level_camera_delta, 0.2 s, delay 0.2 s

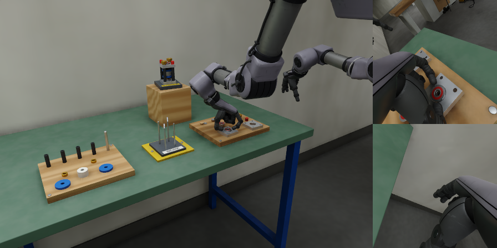R 478 420 1293, 20 97 10, -17 -7 98, 96, tips 15 -12 123, 26 105 124, 5 106 125, -16 106 122, -40 102 103. L 152 486 1052, 1 100 -4, -96 0 -27, 21, tips 15 -21 108, 23 -70 109, 5 -45 65, -12 -42 58, -28 -40 52. Base. Camera 1365, -1 40 92, 100 3 0

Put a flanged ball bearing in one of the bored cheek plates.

L499477500500500500501t500500500i500499500m500501503r500501503l500501503 B500500500
